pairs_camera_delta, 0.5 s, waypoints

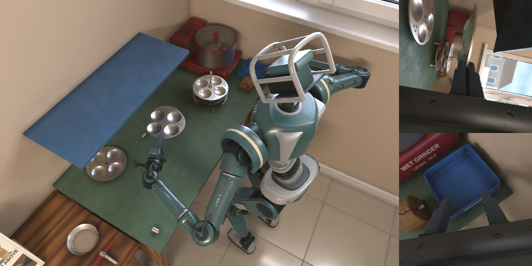R 389 -370 1693, -44 -3 90, 80 -47 38, 51. L -170 23 1317, 12 -77 62, 2 -62 -78, 3. Base. Camera 1242, 0 -60 -80

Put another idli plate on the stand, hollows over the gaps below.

R: position x=+0 y=+0 z=+0 rotation rx=+0.0 ry=+0.0 rz=-0.1 | L: position x=+80 y=-160 z=+45 rotation rx=+1.7 ry=+8.9 rz=+10.6 grip=-3 | base forward=+0 left=+0 turn_left=+0.0
